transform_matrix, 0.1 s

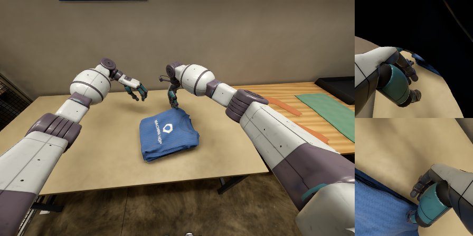R 803 -47 99, -62 -18 -76, 73 22 -65, 37, tips 21 29 153, 30 86 155, 5 86 154. L 838 192 163, -4 -21 -98, 19 96 -21, 24, tips 21 -36 153, 30 -80 155, 6 -80 155. Base. Head -5 48. Camera 178 -7 672, 67 -6 -74, -9 -100 0
right matrix: -0.283 0.732 -0.620 0.803 0.959 0.218 -0.181 -0.047 0.003 -0.646 -0.764 0.099; gripper: 0.037; thumb: 0.021 0.029 0.153; index: 0.030 0.086 0.155; middle: 0.005 0.086 0.154
left matrix: -0.980 0.193 -0.040 0.838 0.197 0.958 -0.206 0.192 -0.001 -0.210 -0.978 0.163; gripper: 0.024; thumb: 0.021 -0.036 0.153; index: 0.030 -0.080 0.155; middle: 0.006 -0.080 0.155
base: 0.000 0.000 0.000
head: -0.087 0.837

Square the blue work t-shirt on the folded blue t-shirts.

right matrix: -0.288 0.735 -0.614 0.824 0.958 0.218 -0.188 -0.042 -0.004 -0.643 -0.766 0.108; middle: 0.006 0.086 0.154
left matrix: -0.980 0.192 -0.041 0.838 0.197 0.958 -0.207 0.192 -0.001 -0.211 -0.977 0.162; thumb: 0.022 -0.036 0.153; middle: 0.006 -0.081 0.155
